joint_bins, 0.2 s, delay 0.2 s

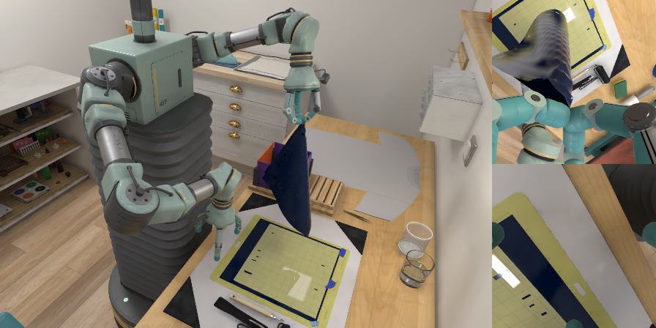R joints 66 41 -97 116 97 -95 -12, 373 -175 845, -8 0 -100, -46 89 4, 124, tips 0 -71 147, 61 35 147, -61 35 146. L joints 109 19 -88 91 129 -97 -79, 539 -5 1212, 22 -24 -95, 97 -1 23, 0, tips 0 -2 132, 10 -6 129, -9 -5 133. Torso joints 450. Base. Camera 725 -817 1616, -32 77 -56, 91 42 5

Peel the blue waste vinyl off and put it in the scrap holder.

128 128 128 129 129 128 128 224 128 128 128 128 128 128 128 128 128 141 143 122 136 149 115 126 13 128 128 128 128 128 128 128 128 128 129 128 128 128
